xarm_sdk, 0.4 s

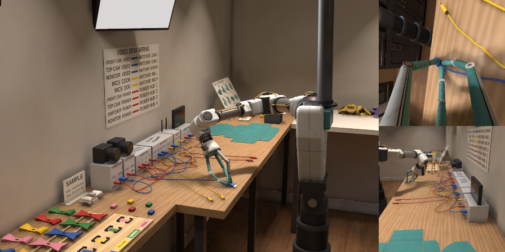R 392 -183 17, -57 30 -77, 68 -35 -64, 7, tips 0 -16 201, 6 2 199, -7 4 200. Base. Camera -145 1704 717, 35 -91 -22, -93 -36 0
arm.set_servo_cartesian([392.0, -183.2, 16.7, -139.9, -0.2, 62.5])
arm.set_gripper_position(36)
arm.move_thumb(0.0, -16.0, 200.7)
arm.move_index(6.2, 2.1, 198.9)
arm.move_middle(-6.8, 3.7, 200.2)
base.move(0.0, 0.0, 0.0)

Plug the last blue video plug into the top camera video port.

arm.set_servo_cartesian([393.0, -183.7, 25.9, -140.2, 0.1, 63.5])
arm.set_gripper_position(0)
arm.move_thumb(0.0, -10.3, 199.2)
arm.move_index(4.2, 1.0, 198.3)
arm.move_middle(-2.1, -4.7, 197.6)
